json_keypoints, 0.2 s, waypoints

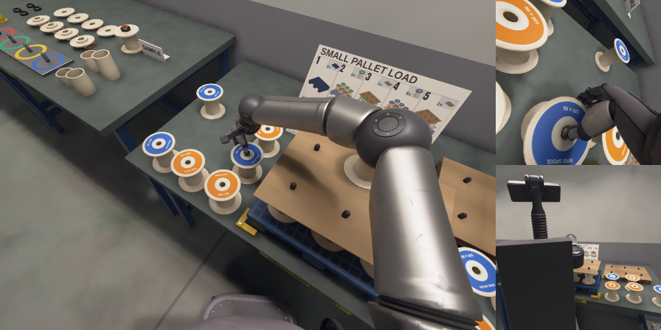R 561 52 81, -23 -15 -96, 83 49 -27, 47, tips 12 9 104, 18 69 105, 4 68 105, -11 69 102. Base. Camera 123 4 633, 57 4 -82, 7 -100 0
{"arm": {"points": [588.6, 69.4, 196.8, 533.3, 35.6, 90.5, 588.6, 68.1, 72.3], "thumb": [12.4, 9.3, 104.4], "index": [17.7, 68.6, 105.4], "middle": [3.7, 68.5, 105.4], "ring": [-10.8, 69.0, 102.3]}, "base": [0.0, 0.0, 0.000]}

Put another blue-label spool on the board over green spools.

{"arm": {"points": [587.7, 70.1, 197.7, 536.4, 37.1, 90.2, 586.0, 66.0, 74.1], "thumb": [12.5, 11.2, 104.4], "index": [17.7, 63.7, 105.4], "middle": [3.7, 63.6, 105.4], "ring": [-10.8, 64.1, 102.3]}, "base": [0.1, 0.3, 0.000]}
